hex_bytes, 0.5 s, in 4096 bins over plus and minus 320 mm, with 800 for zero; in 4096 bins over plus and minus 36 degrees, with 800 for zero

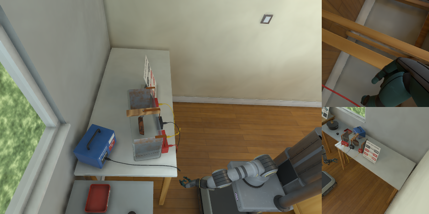R 255 1401 491, -51 47 72, -81 0 -58, 16, tips 13 19 105, 13 60 105, 5 36 62. Base. Camera 1906, 5 76 65, 100 -7 0

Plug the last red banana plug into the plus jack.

8F97FD887800800800CCF800800800800800800800800800800800800
